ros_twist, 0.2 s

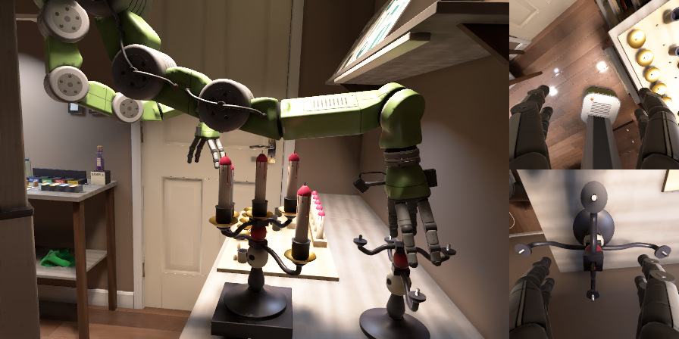R 467 -650 982, 13 -17 -98, 77 64 -1, 126, tips 18 -72 148, 18 73 147, -18 73 147, -18 -73 147. L 546 180 1011, 0 0 -100, 17 -99 0, 126, tips 18 74 147, 18 -74 147, -18 -74 147, -18 74 147. Base. Camera -173 -928 1217, 65 74 -17, 76 -65 4

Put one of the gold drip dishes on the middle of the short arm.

right_twist: {linear: {x: 0.000, y: 0.000, z: 0.000}, angular: {x: 0.00, y: 0.00, z: 0.00}}
right_gripper: {position: 0.126}
right_thumb: {thumb_x: 0.000, thumb_y: 0.000, thumb_z: 0.000}
right_index: {index_x: 0.000, index_y: 0.000, index_z: 0.000}
right_middle: {middle_x: 0.000, middle_y: 0.000, middle_z: 0.000}
right_ring: {ring_x: 0.000, ring_y: 0.000, ring_z: 0.000}
left_twist: {linear: {x: 0.000, y: 0.000, z: 0.000}, angular: {x: 0.00, y: 0.00, z: 0.00}}
left_gripper: {position: 0.126}
left_thumb: {thumb_x: 0.000, thumb_y: 0.000, thumb_z: 0.000}
left_index: {index_x: 0.000, index_y: 0.000, index_z: 0.000}
left_middle: {middle_x: 0.000, middle_y: 0.000, middle_z: 0.000}
left_ring: {ring_x: 0.000, ring_y: 0.000, ring_z: 0.000}
cmd_vel: {linear: {x: 0.000, y: 0.000}, angular: {z: 0.00}}
